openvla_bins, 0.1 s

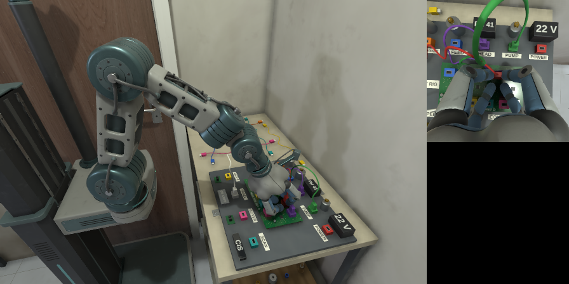R 200 173 649, 50 65 57, -41 76 -51, 23, tips 0 -23 157, 21 0 157, 0 20 156, -20 0 156. Base. Camera 562, -5 -83 -56

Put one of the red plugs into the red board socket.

128 127 128 128 128 128 53 128 126 128 129 128 128 128 128 128 128 128 128 128 128 128
